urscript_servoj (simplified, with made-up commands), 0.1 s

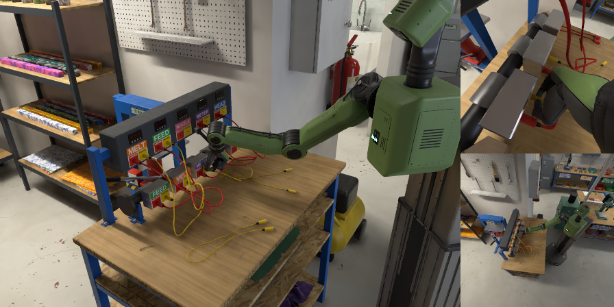R joints 34 27 69 -101 125, 571 -455 66, 45 5 -89, -62 -70 -35, 0, tips 16 37 106, 18 57 109, 7 46 62, -10 44 56. Torso joints 794. Base. Camera 644 872 855, -11 -88 -47, -99 14 -3
servoj([0.6016, 0.4686, 1.1981, -1.7634, 2.1879])
rq_move(255)
set_thumb([0.016, 0.037, 0.106])
set_index([0.018, 0.057, 0.109])
set_middle([0.007, 0.046, 0.062])
set_ring([-0.010, 0.044, 0.056])
set_torso([0.794])
set_base([0.000, 0.000, 0.0000])

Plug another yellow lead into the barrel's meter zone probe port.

servoj([0.6253, 0.4683, 1.1530, -1.7302, 2.1755])
set_thumb([0.022, 0.061, 0.088])
set_index([0.025, 0.032, 0.089])
set_middle([0.007, 0.046, 0.061])
